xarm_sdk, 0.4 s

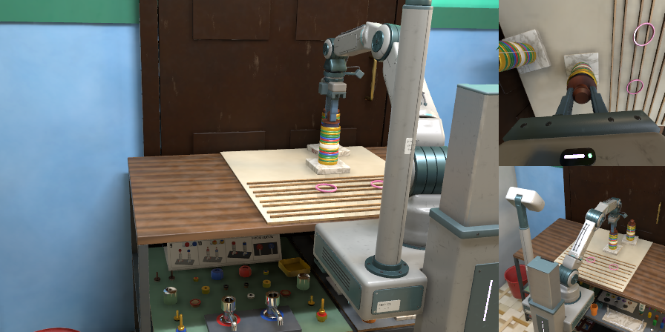R 692 -18 196, 1 0 -100, -100 -1 -1, 31. Base. Camera -997 682 599, 92 -23 -31, -23 -97 3
arm.set_servo_cartesian([692.5, -18.2, 195.8, -179.3, -0.1, -89.5])
arm.set_gripper_position(236)
base.move(0.0, 0.0, 0.0)

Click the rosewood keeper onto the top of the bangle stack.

arm.set_servo_cartesian([692.2, -18.0, 174.2, -179.4, -0.1, -89.5])
arm.set_gripper_position(160)
